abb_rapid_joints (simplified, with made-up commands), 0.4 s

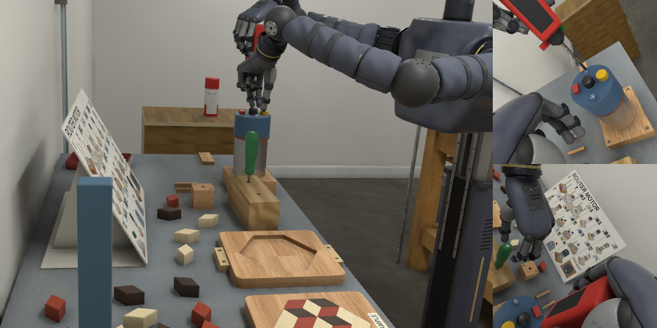R joints 101 58 -71 113 86 -83 35, 508 -209 366, 0 1 -100, 93 37 1, 34, tips 23 22 124, 19 72 125, 3 70 125, -12 67 121, -28 67 109. L joints 84 14 -69 73 98 -76 -32, 559 -56 258, 0 0 -100, -1 100 0, 29, tips 15 -25 125, 24 -69 126, 6 -69 126, -10 -40 66, -21 -39 60. Torso joints 747. Base. Camera 1147 1190 509, -40 -87 -28, -92 39 7
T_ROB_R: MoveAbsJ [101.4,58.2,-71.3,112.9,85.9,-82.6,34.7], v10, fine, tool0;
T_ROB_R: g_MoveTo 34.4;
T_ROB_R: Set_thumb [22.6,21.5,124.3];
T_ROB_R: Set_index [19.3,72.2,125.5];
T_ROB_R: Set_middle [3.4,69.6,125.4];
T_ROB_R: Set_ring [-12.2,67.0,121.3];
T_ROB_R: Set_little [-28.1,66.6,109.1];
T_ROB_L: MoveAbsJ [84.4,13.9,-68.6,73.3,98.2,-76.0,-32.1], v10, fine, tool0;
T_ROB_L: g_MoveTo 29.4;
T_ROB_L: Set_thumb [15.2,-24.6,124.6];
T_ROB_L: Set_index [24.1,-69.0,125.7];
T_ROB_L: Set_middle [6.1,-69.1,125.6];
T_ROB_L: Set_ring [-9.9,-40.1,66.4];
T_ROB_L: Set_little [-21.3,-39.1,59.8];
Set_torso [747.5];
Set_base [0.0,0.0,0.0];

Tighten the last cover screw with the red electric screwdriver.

T_ROB_R: MoveAbsJ [104.1,54.1,-71.6,111.5,84.1,-86.7,40.8], v60, fine, tool0;
T_ROB_R: g_MoveTo 18.9;
T_ROB_R: Set_thumb [20.8,61.5,108.3];
T_ROB_R: Set_index [19.8,48.1,117.7];
T_ROB_R: Set_middle [4.3,57.2,121.1];
T_ROB_R: Set_ring [-11.6,62.7,120.1];
T_ROB_R: Set_little [-28.0,66.5,109.1];
T_ROB_L: MoveAbsJ [84.4,14.0,-68.5,73.4,98.3,-76.0,-32.1], v10, fine, tool0;
T_ROB_L: g_MoveTo 29.3;
T_ROB_L: Set_thumb [15.1,-24.9,124.3];
T_ROB_L: Set_index [24.1,-69.1,125.7];
T_ROB_L: Set_ring [-10.0,-40.1,66.4];
T_ROB_L: Set_little [-20.6,-38.7,59.8];
Set_base [0.1,0.0,0.0];
